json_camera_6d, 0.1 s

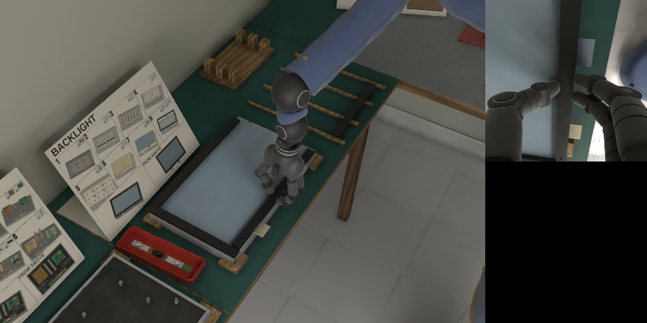R 92 83 1602, -9 63 77, 83 47 -29, 17, tips 0 -21 175, 15 19 177, -15 19 177. Base. Camera 1304, 0 -68 -74
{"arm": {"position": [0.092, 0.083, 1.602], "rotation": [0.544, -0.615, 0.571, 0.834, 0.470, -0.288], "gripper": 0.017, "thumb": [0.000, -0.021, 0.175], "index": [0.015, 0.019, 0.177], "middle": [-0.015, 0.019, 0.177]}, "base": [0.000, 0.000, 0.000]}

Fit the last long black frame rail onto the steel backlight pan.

{"arm": {"position": [0.093, 0.085, 1.605], "rotation": [0.544, -0.615, 0.571, 0.834, 0.470, -0.288], "gripper": 0.002, "thumb": [0.000, 0.004, 0.164], "index": [0.015, 0.001, 0.170], "middle": [-0.015, 0.000, 0.170]}, "base": [0.000, 0.000, 0.000]}
